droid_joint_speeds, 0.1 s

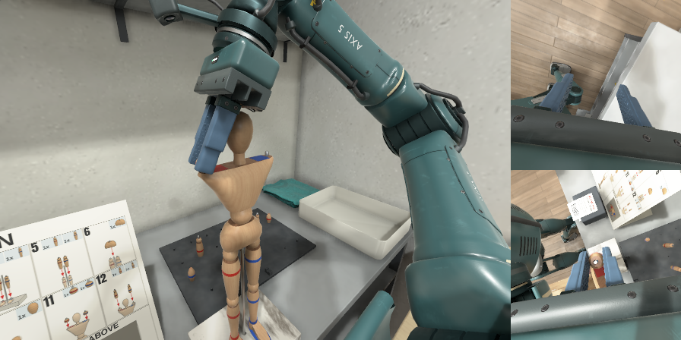R joints 135 54 -84 105 -42 98 -12, 323 -165 392, 8 41 -91, 98 -19 0, 21. L joints 126 5 99 126 -114 -61 -25, 182 512 101, 1 0 -100, 99 10 1, 66. Torso joints 295. Base. Head -40 20. Camera 100 -60 465, 72 -60 -34, -64 -77 0

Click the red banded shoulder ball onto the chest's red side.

[-0.03, 0.04, 0.00, 0.05, -0.02, -0.03, -0.01, 1.00, 0.00, -0.01, -0.01, 0.01, 0.00, 0.00, 0.00, 0.40, -0.001, 0.000, 0.000, 0.00, 0.00, 0.00]
